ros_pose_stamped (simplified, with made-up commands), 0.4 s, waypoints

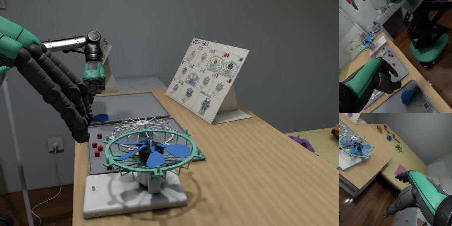R 420 -239 322, 0 0 -100, 91 42 0, 96, tips 15 -12 123, 21 106 124, 4 106 125, -13 107 122, -28 104 102. L 272 562 101, -1 -1 -100, -15 99 -1, 6, tips 15 -32 124, 15 -62 126, 6 -43 74, -10 -41 66, -22 -39 59. Base. Camera 574 -510 442, -2 94 -34, 100 2 -1
right_pose: {position: {x: 0.4195, y: -0.2392, z: 0.3216}, orientation: {x: 0.541, y: 0.841, z: -0.001, w: 0.000}}
right_gripper: {position: 0.0960}
right_thumb: {thumb_x: 0.0150, thumb_y: -0.0121, thumb_z: 0.1231}
right_index: {index_x: 0.0211, index_y: 0.1057, index_z: 0.1242}
right_middle: {middle_x: 0.0040, middle_y: 0.1063, middle_z: 0.1253}
right_ring: {ring_x: -0.0125, ring_y: 0.1067, ring_z: 0.1216}
right_little: {little_x: -0.0281, little_y: 0.1044, little_z: 0.1022}
left_pose: {position: {x: 0.2716, y: 0.5619, z: 0.1015}, orientation: {x: 0.077, y: -0.997, z: 0.004, w: 0.004}}
left_gripper: {position: 0.0060}
left_thumb: {thumb_x: 0.0153, thumb_y: -0.0317, thumb_z: 0.1241}
left_index: {index_x: 0.0153, index_y: -0.0621, index_z: 0.1258}
left_middle: {middle_x: 0.0064, middle_y: -0.0433, middle_z: 0.0741}
left_ring: {ring_x: -0.0098, ring_y: -0.0406, ring_z: 0.0660}
left_little: {little_x: -0.0216, little_y: -0.0387, little_z: 0.0592}
base: {forward: 0.0000, left: 0.0000, turn_left: 0.000}

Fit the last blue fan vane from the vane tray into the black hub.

right_pose: {position: {x: 0.4196, y: -0.2393, z: 0.3217}, orientation: {x: 0.541, y: 0.841, z: -0.001, w: 0.001}}
right_thumb: {thumb_x: 0.0149, thumb_y: -0.0120, thumb_z: 0.1231}
right_index: {index_x: 0.0211, index_y: 0.1056, index_z: 0.1243}
right_ring: {ring_x: -0.0126, ring_y: 0.1067, ring_z: 0.1216}
left_pose: {position: {x: 0.2495, y: 0.5993, z: 0.0942}, orientation: {x: 0.142, y: -0.990, z: 0.000, w: 0.003}}
left_thumb: {thumb_x: 0.0153, thumb_y: -0.0320, thumb_z: 0.1249}
left_index: {index_x: 0.0152, index_y: -0.0620, index_z: 0.1258}
left_middle: {middle_x: 0.0065, middle_y: -0.0434, middle_z: 0.0736}
left_ring: {ring_x: -0.0099, ring_y: -0.0403, ring_z: 0.0656}
left_little: {little_x: -0.0214, little_y: -0.0387, little_z: 0.0593}
base: {forward: -0.0001, left: -0.0001, turn_left: 0.000}
